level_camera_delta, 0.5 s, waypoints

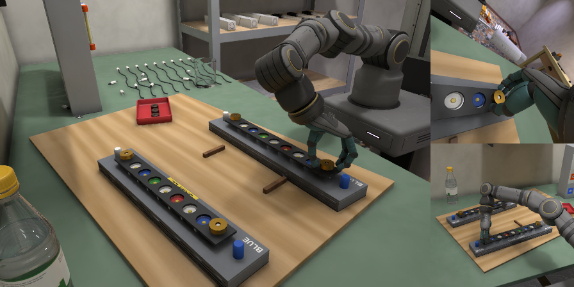R 210 342 551, 1 100 0, 100 -1 -10, 33, tips 13 17 105, 18 62 105, 3 62 105. Base. Camera 411, -1 47 88, 100 3 0

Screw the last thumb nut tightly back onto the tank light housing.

R501499499500506500490t500506500i500495500m500495500 B500499500
